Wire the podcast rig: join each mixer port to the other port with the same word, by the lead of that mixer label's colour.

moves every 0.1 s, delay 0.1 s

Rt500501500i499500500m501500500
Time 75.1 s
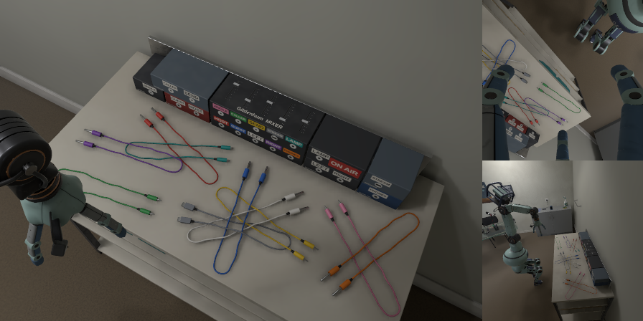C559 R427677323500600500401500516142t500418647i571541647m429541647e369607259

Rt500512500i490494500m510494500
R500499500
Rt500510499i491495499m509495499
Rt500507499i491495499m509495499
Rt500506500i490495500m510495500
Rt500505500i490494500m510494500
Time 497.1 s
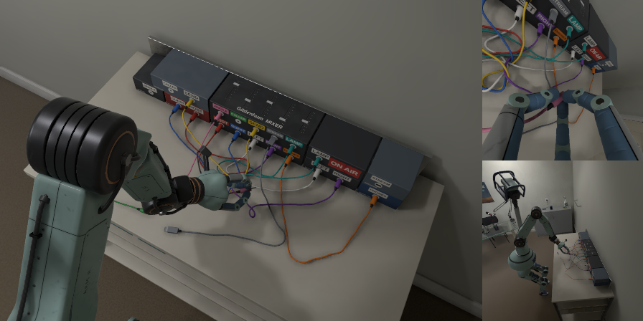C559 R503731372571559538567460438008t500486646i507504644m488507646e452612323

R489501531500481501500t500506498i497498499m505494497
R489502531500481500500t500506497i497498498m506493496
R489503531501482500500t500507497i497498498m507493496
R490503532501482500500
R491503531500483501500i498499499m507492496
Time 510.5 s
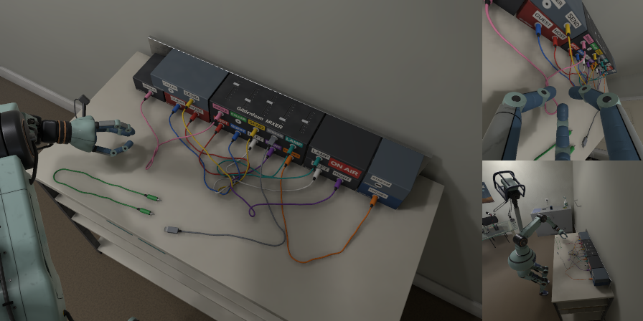C559 R424739412586546522544456421022t500481647i516510647m484510647e400648346

R503500467500519504500
R503501468500519504500
R504502469499519504500
R505506472500519505500
R506512477500519504500
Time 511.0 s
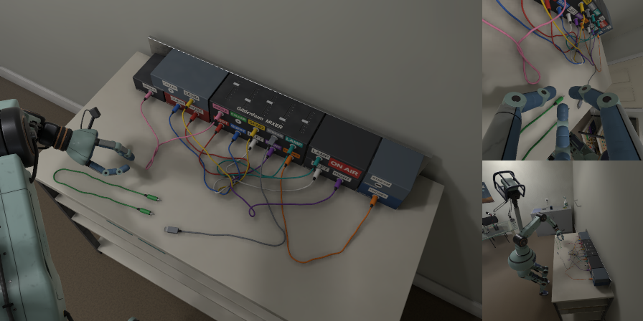C559 R426739393585552492518458411022t500481647i516510647m484510647e402645345

R506520484500516503500
R506524490500513503500
R504521495501508502500
R502514498501504501500
R500507499
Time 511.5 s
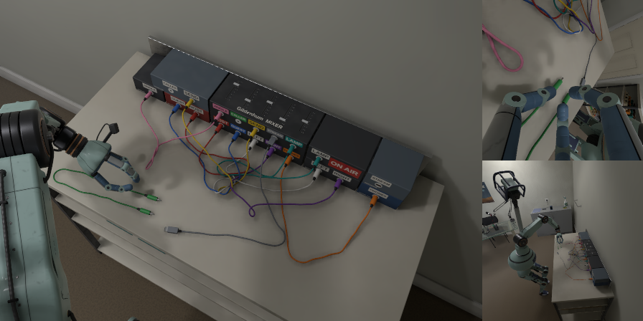C559 R429749385577557472497459409022t500481647i516510647m484510647e406651349

hold
hold
hold
R506502497
R512506494499499500500
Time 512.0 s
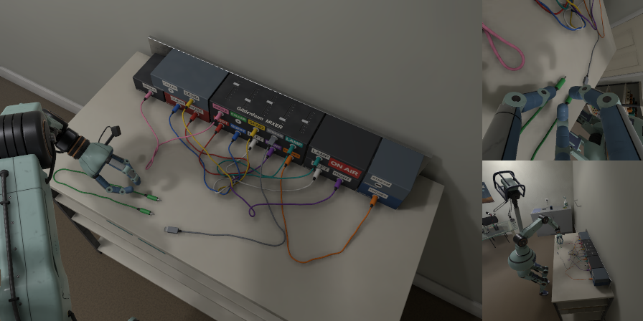C559 R429751384576558471496460409022t500481647i516510647m484510647e406652349

R518509491499498500500
R521512489500498500500
R517514491
R510514495500499500500
R505511498
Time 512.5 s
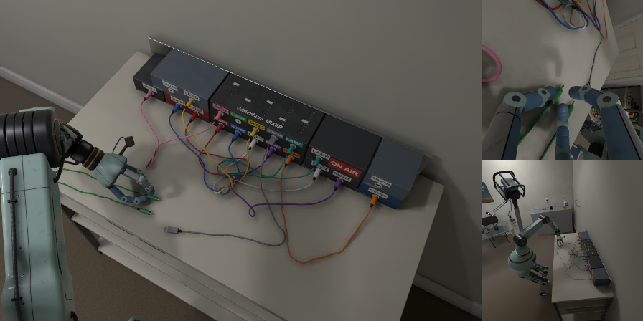C559 R439757380577557472498459409022t500481647i516510647m484510647e410651350

R502508499t500505500i496497500m504497500
R500506500
R500506500t500504500i496497500m504497500
Ri495497500m501498500
Ri497498498m502496498
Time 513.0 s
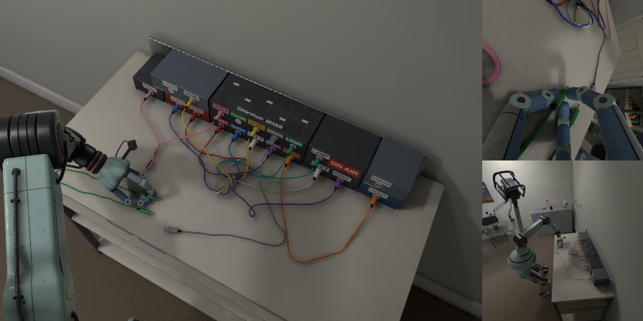C559 R439760380577557473498459409011t500488645i512507647m488509647e410654351

Rt500501499i496498497m504494497
hold
R499501499t500502500i497499499m505494498
R499498499m504494498
R499494500
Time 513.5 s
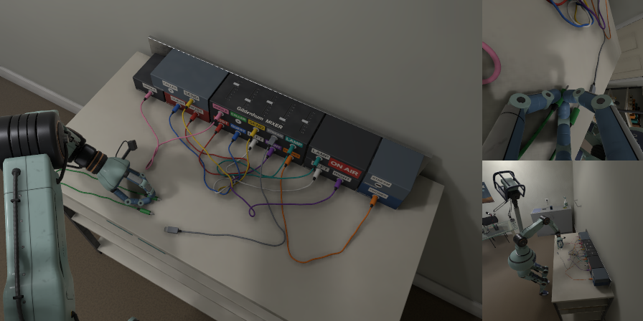C559 R439760380577557473498459409007t500488645i507504644m489509646e410654351

R498490501i501500500m503495498
R496487502m502496498
R494485502
R495486502
R496490501
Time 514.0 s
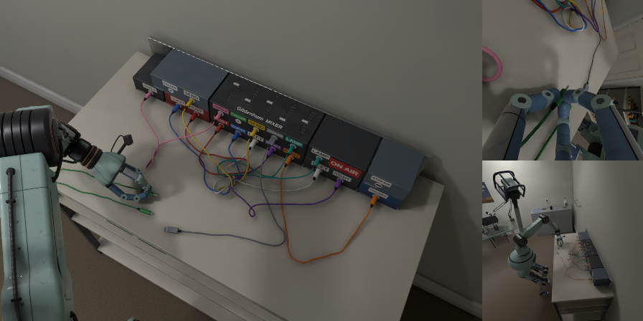C559 R437754381577557473499459409007t500487646i508504644m489508646e410650350

R498495501
hold
hold
hold
R499502493
R497503486m501495498
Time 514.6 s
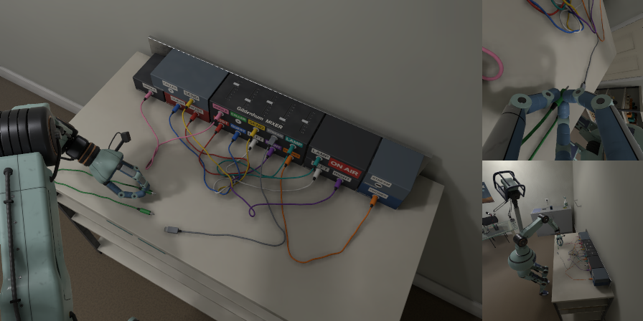C559 R437752381577557473498459409007t500487646i508504644m489508646e409648349

R496505479500499500500
R497506476500498500500
R498507481
R500507489
R501507495
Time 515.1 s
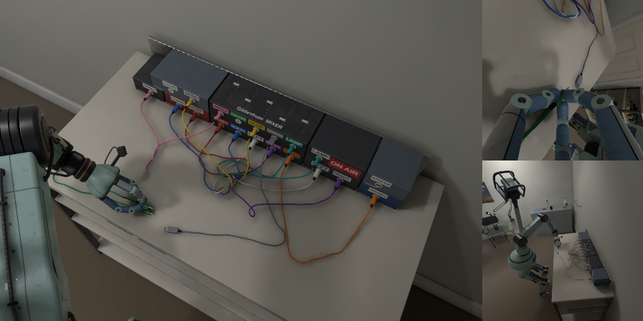C559 R436755371578557474500459409008t500487646i508504644m488507646e408645347

R502505498t500502499m502497499
R501505500500500499500t500501500m501499500
R500505500499500497500t500499500i501501500m499501500
R500506499499500497500t500498500m498500500
R500507499499500497500
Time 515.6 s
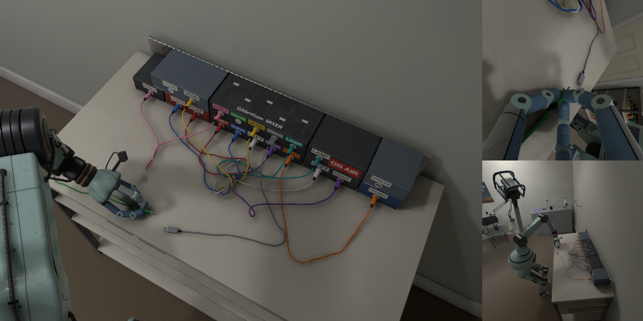C559 R436757369579556474499458409008t500487647i508504644m489509646e407648348

R500504500
hold
hold
Rt500504500i503502502m502497501
hold
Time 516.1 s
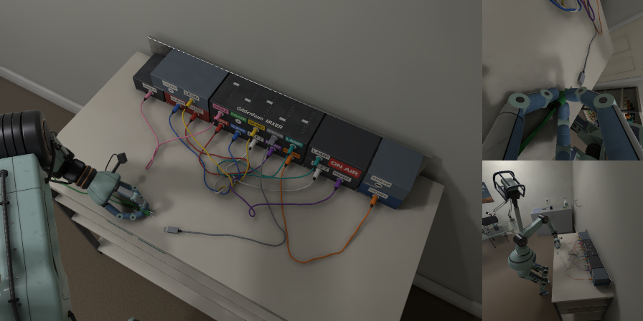C559 R436759369581553473498458409012t500485647i511506645m488509646e406651349

Rm503497500
R501501500t500502499i497498499m502497498
Rt500504497i492495496m505495496
hold
Ri492497496
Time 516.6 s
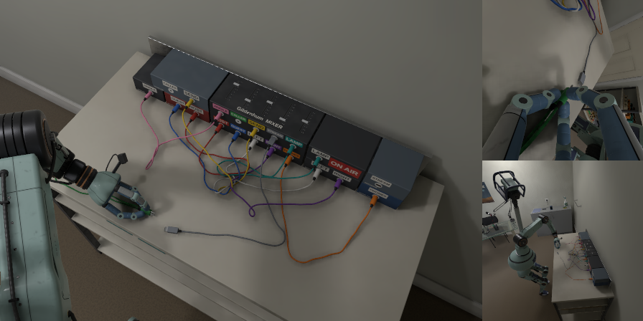C559 R436759369580553473498458409010t500488646i513507646m490508646e406651349

Ri493498497
R499498500
R497493501i493497497
R496490502
R496489502t500502499i496498498m503498498
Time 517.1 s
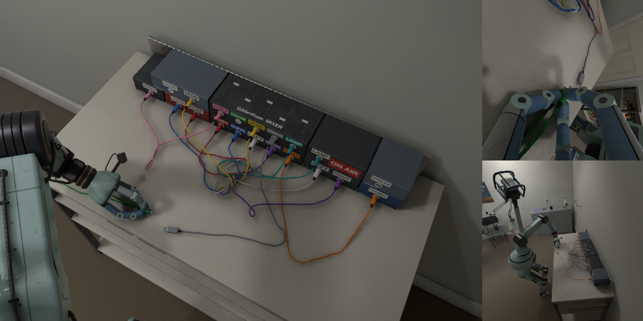C559 R436758369580553473498458409009t500488646i512507646m489507646e406650349

R497491501
hold
R500499500
hold
hold
R499497502499498498500t500507497i491495495m509496496
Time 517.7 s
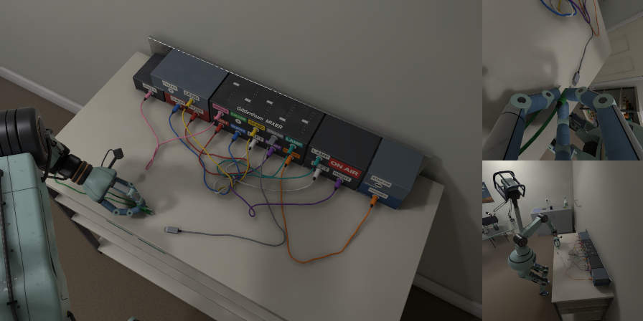C559 R434754370580553473498458409010t500488646i511506646m489507646e406647348

R498493505499496496500t500513493i484490489m517491490
R496488508499493493500t500517490i478487484m522488485
R495483511498490490500t500516491i479488485m520488486
R495480513497488488500
R495479514497487487500
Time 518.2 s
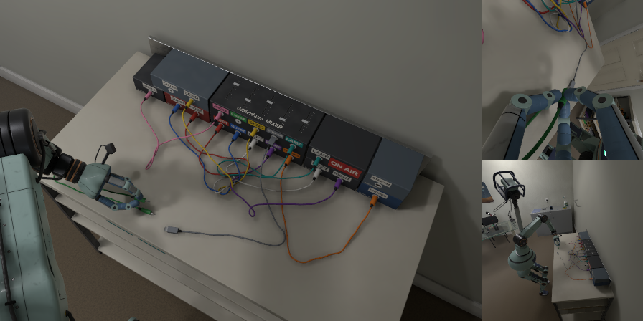C559 R433749373588544481503456410006t500490645i511505645m491508645e402648347

R495480516498486488500t500517490i476488483m522486484
R496482519499486490500t500520488i473487479m524484481
R498487522499485494500t500518489i474487481m523485482
R500490525500483497500t500519488i473487479m524484481
R501492528500482498500t500514492i479490486m518487487
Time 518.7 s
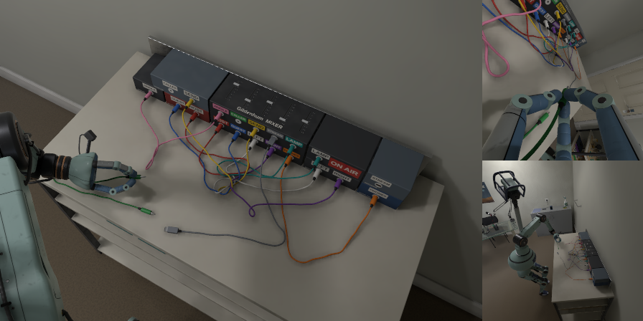C559 R431739384596527504517452414006t500490645i510505645m491508645e397648345

R502493530500481499500
R503494530500481500500t500515491i478490484m520486485
R503494530500482500500t500518490i475488482m522485483
R503495530500482500500t500520488i472487478m525483480
R503497531500481501500t500521487i471486477m526483479
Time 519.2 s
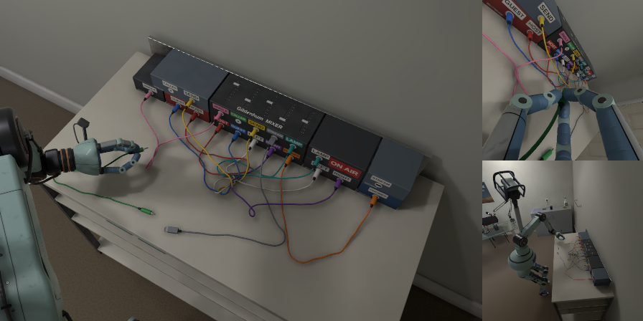C559 R432735401590525536544451424006t500490645i510505645m491508645e400644344

R505500531500481501500
R507502531500481500500
R507504531500482500500
R507505532500482500500t500520488i472487478m525483480
R508506532500481501500
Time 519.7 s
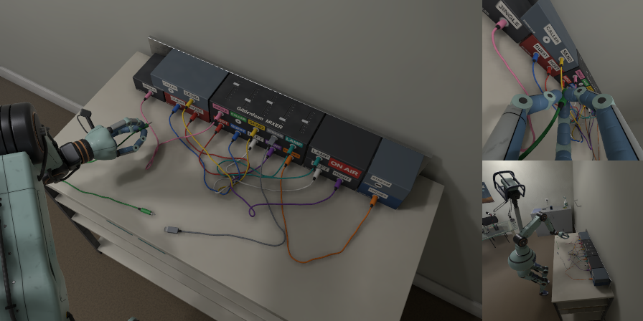C559 R433735419573525564567451444006t500490645i510505645m491508645e408642346

R509507531500481501500
R511508530500484500500
R512509529500487500500
R513511528500489501500
R513511527500491501500
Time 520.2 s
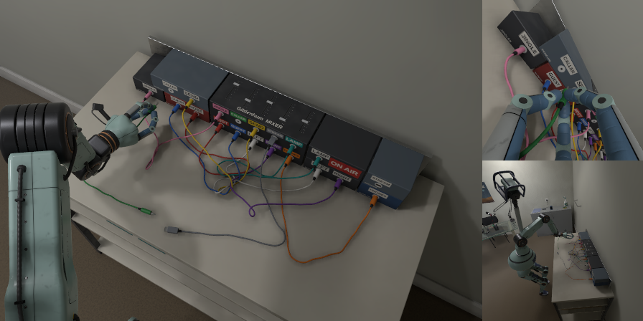C559 R437738436550526583580451466006t500490645i510505645m491508645e419645349

R513510524500494500500
R511508520501496500500
R508506513t501519488i472488478m524483480
R505503507t501517490i475489481m521484483
R502501503500499500500t501512493i479492486m516487488
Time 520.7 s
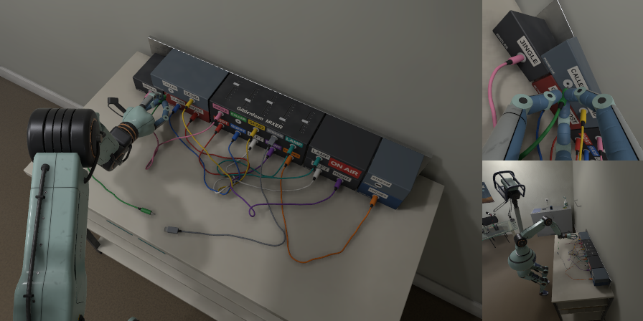C559 R442743448541525587583451474006t500490645i510505645m491508645e425652352

hold
Rm517487488
Rt501514493m518488488
hold
R501500501498500501500
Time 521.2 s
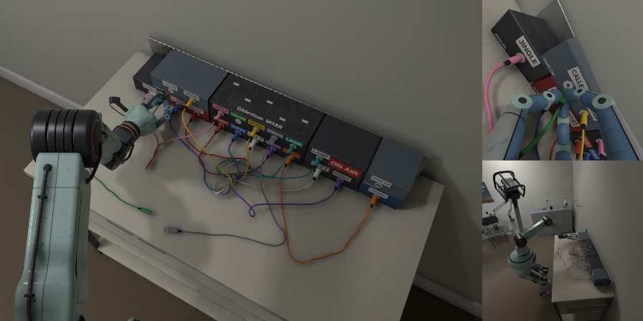C559 R443743449541525588584451475006t500490645i510506645m490507645e426653353

R502500503496501502500
R503500505496501503500
R503500505496501503500
R503500505t501512493i480492487m517489489
R502499504
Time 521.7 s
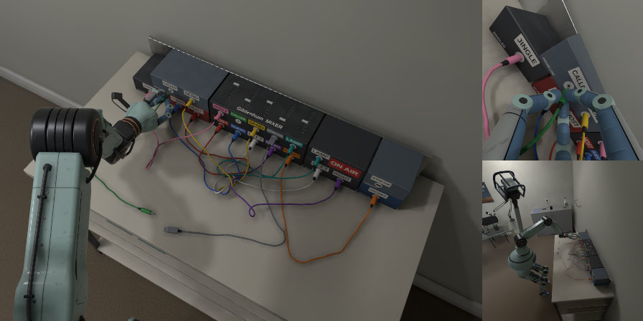C559 R444744451541532586585453477006t500490646i510506645m490507645e427651352

R502500504
R502500504
R502500504t500513493i480491486m518488488
R502500503t500516491i477489483m521487485
R502500502t500518489i475488480m523485482
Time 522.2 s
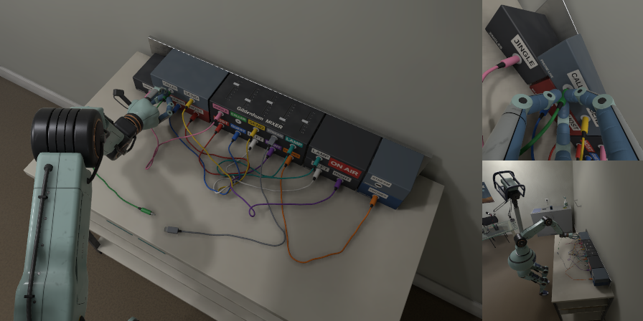C559 R445744452541532585585453477006t500490645i510506645m490507645e427651352

Rt500519488i474487479m525485481
hold
Ri473487478
Rt500520488i472486478m526484480
R501500502
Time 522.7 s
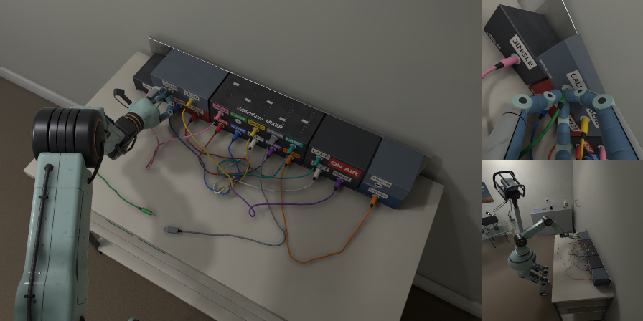C559 R445743453541532585585453477006t500490645i509506644m490507645e427652352

R502500503
R503501505
R504501507
R505501508
R506501509
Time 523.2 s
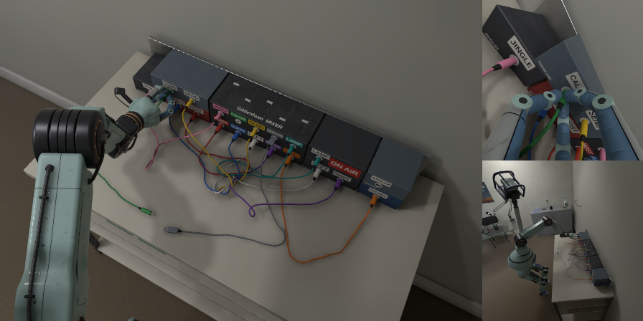C559 R445743454541532585585453477006t500490645i509506644m490507645e428652353

R505501507
Rt500521486i475485480m527484478
R504501507
hold
Rt500522486i474485479m528483478
Rt500523485i473484477m529482476
Rm530482475
R502501503i472484477
R500501500
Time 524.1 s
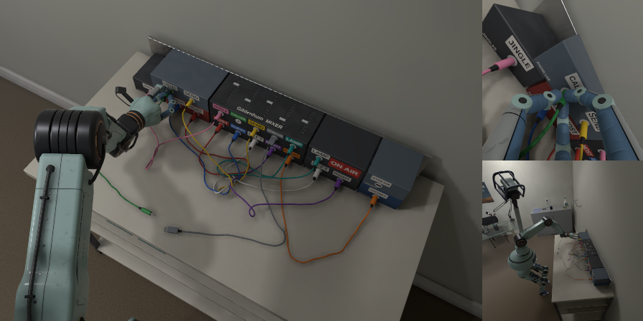C559 R446743454541532585585453477005t500490645i509505644m490506645e428653353

R499501499
R499501499t500518489i478487483m523486483
Rt500506497i492495495m508495495
Rt500499500i501500500m499500500
Rt500497500i502502500m497501500
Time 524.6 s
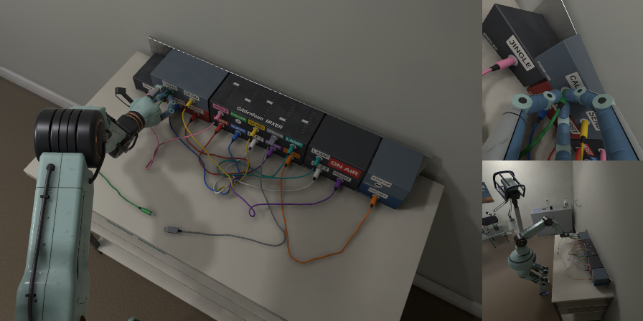C559 R446744454541532585585453477007t500489645i510506645m490508645e428652353

Rt500495500i504502500m496502500
Rt500493500i505503500m494502500
Rt500493501i506503501m495501501
Ri503502501
Rt500498501
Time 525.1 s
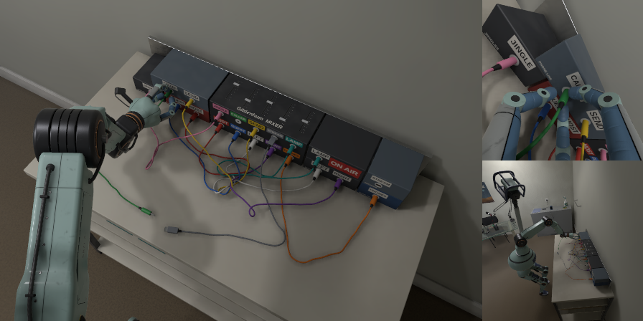C559 R445744454541532585585453477022t500481646i517509645m484510646e428652353

hold
Ri500500501
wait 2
R499497497
R498493494
R496486488500502500500
R493481482500503500500i499499499
R487481474500506500500t500504499i494497498m504498499
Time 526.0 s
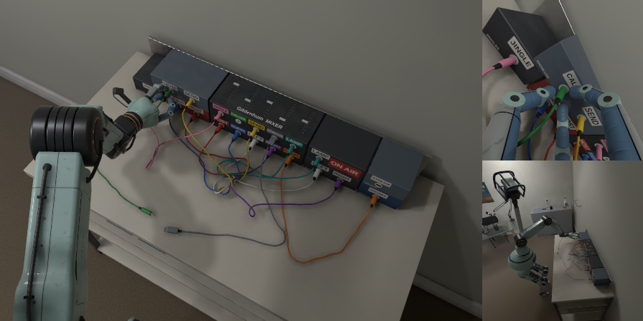C559 R445740451542532585585453476024t500480646i517510647m483510646e427648351

R483483467500511500500t500500501i499500500m500501500
R482489463499515500500t500503499i496498499m504498499
R483495462498517501500t500499500i502501501m499500501
R487501466498518502500m499500501
R490505469497519502500
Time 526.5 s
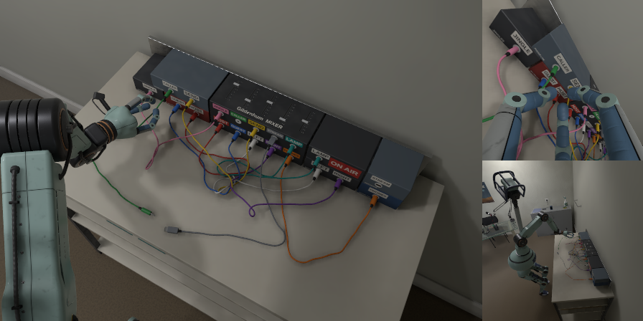C559 R437733433558534575579453460018t500482646i514508646m485509646e417638346

R492507471497519503500
R492507471497520503500
R492507472497519503500
R492507472498519503500
R493508472498519503500
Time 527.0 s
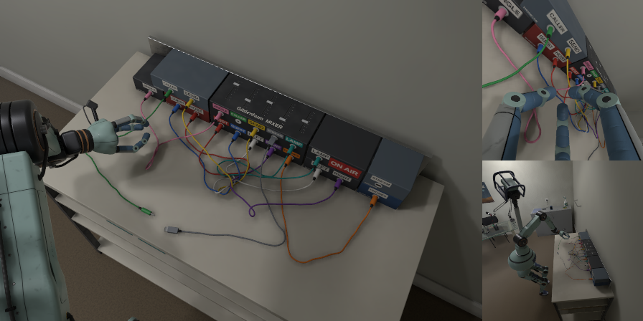C559 R434736416577540549564455438021t500481646i516509647m484509647e408639344

R493508472498519504500
R493507472498519504500
R494506472499519504500
R494507473499519504500
R494507472499519504500
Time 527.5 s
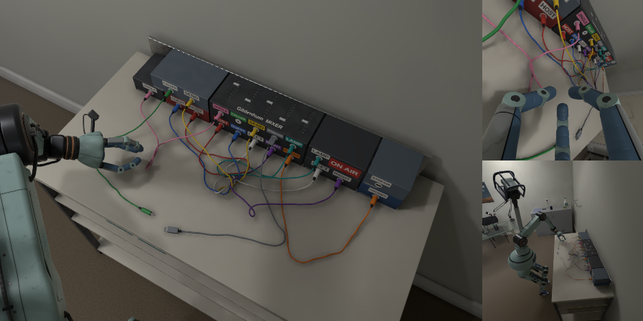C559 R431741400586547519542457420021t500481646i516509647m484509647e403641344

R494506472500518504500
R494506472500518504500
R494507472500519504500
R495508474500518504500
R496509477500516503500
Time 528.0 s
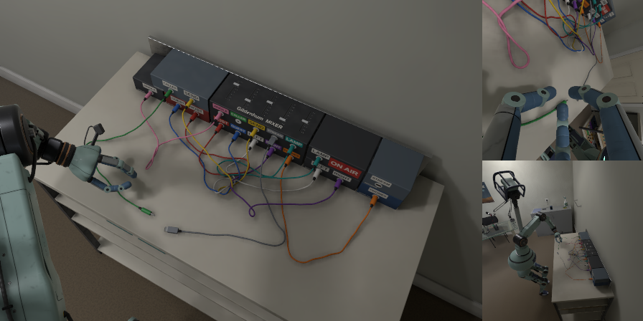C559 R428745383583554490516458410021t500481646i516509647m484509647e402643344

R496511481500513503500
R498512488500508502500
R499511494500504501500
R500506498
hold
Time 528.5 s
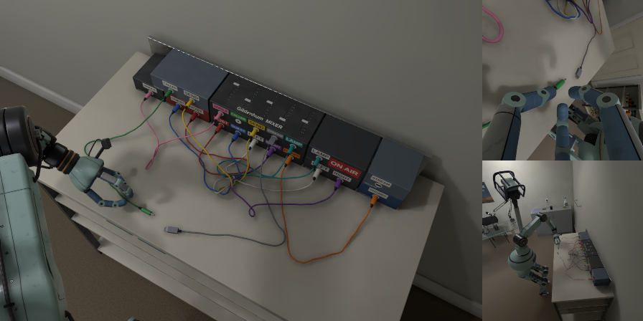C559 R426750374577558474500459409021t500481646i516509647m484509647e403645346

hold
hold
R506502498500503500500
R512506495500505500500
R519510493500508500500
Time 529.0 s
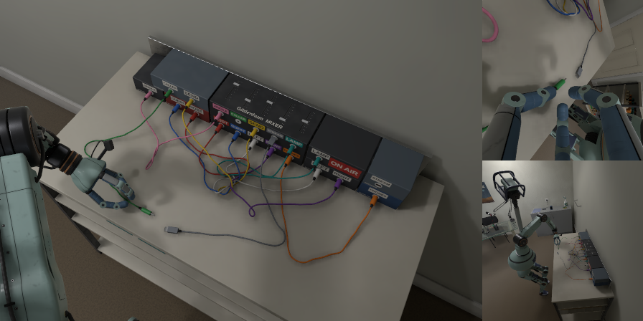C559 R428751373577558471497459409021t500481646i516509647m484509647e404646346

R523512491500509500500
R519514493500507500500
R510515495500504500500
R504511498
R502508499t500504500i496498500m505498500
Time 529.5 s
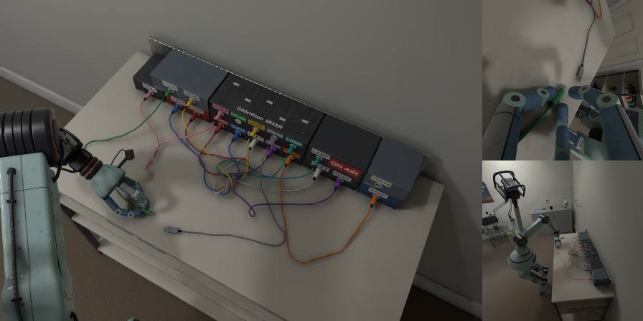C559 R436758370573558463486459410021t500481646i516509647m484509647e410650350

R501506500
R500505500t500503501i496497500m505497500
Rt500502501i495497500m504497500
Rt500499500i497498498m503496498
R500503499t500500499i496498497m505494496
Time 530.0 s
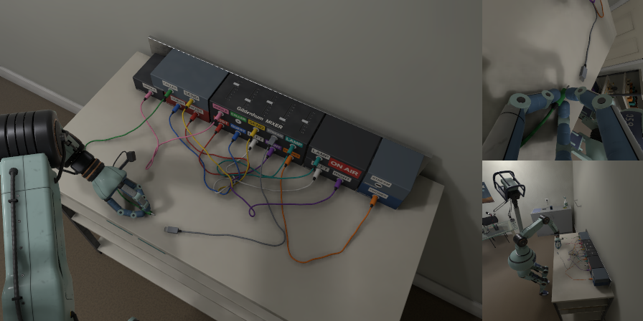C559 R436760370573557463486459410010t500488645i511506647m489509647e410652350

Rm504494496
R499500499t500502500i496498499m505493497
R499498500
R499494500
R498490501i500499500m503495498
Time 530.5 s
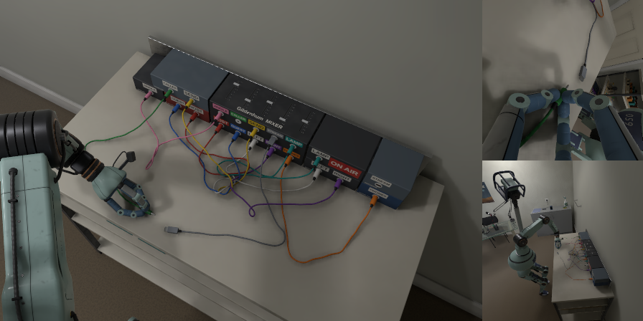C559 R436760370573557463486459410005t500486646i506503644m490507646e410652350

R496486502i501501501m502496499
R495485503
R495486503i501501500
R496490502m502495498
R498495501
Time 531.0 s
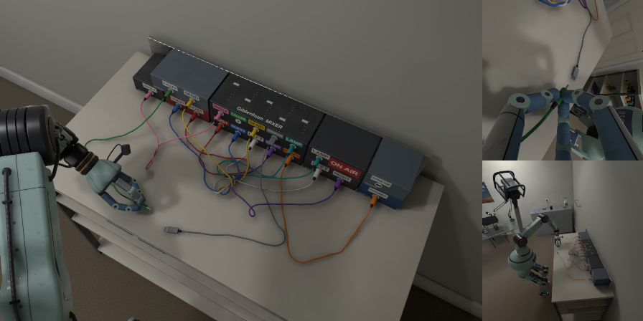C559 R434753371573558463486459410006t500486646i506504645m490508647e410647348

R499498501
hold
hold
R502496501500498499500
R505491502500494499500
R509484503500490500500
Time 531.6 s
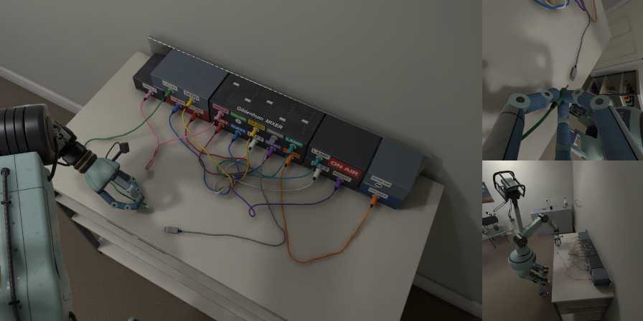C559 R434751371573557464487459410007t500486646i507504644m490507647e409646348

R513478504500486500500
R517476507500483500500
R520478509499482499500
R523482512499482499500
R524486514500482500500
